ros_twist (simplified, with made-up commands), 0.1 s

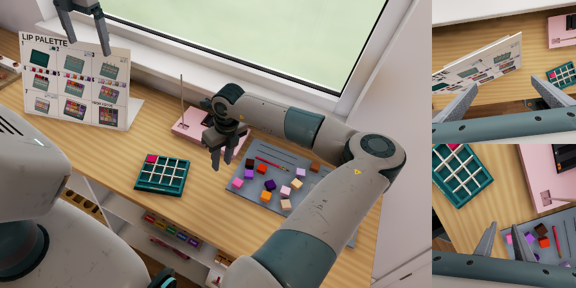R 554 -49 92, 1 0 -100, 89 -46 0, 35. L 605 458 317, 0 0 -100, 0 -100 0, 128. Base. Camera 42 -243 813, 60 26 -76, 45 -89 6

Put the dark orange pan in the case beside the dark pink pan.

right_twist: {linear: {x: 0.032, y: -0.201, z: -0.002}, angular: {x: -0.01, y: 0.00, z: 0.67}}
right_gripper: {position: 0.035}
left_twist: {linear: {x: 0.000, y: 0.000, z: 0.000}, angular: {x: 0.00, y: 0.00, z: 0.00}}
left_gripper: {position: 0.128}
cmd_vel: {linear: {x: 0.000, y: 0.000}, angular: {z: 0.00}}
